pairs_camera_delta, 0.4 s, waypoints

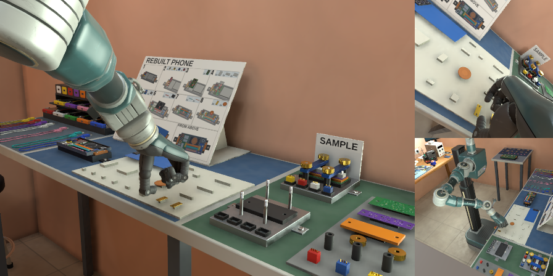R -91 110 799, -1 97 25, 67 -17 72, 16, tips 17 25 106, 17 69 108, 6 44 74, -10 40 66, -21 39 59. Base. Camera 332, 1 -97 -25

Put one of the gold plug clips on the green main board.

position x=+0 y=+20 z=+9 rotation rx=-0.1 ry=+0.1 rz=+0.0 grip=+1 thumb thumb_x=+0 thumb_y=-1 thumb_z=+0 index index_x=+1 index_y=+1 index_z=+0 middle middle_x=+0 middle_y=+0 middle_z=+0 ring ring_x=+0 ring_y=+0 ring_z=+0 little little_x=+0 little_y=+0 little_z=+0 | base forward=+0 left=+0 turn_left=+0.0
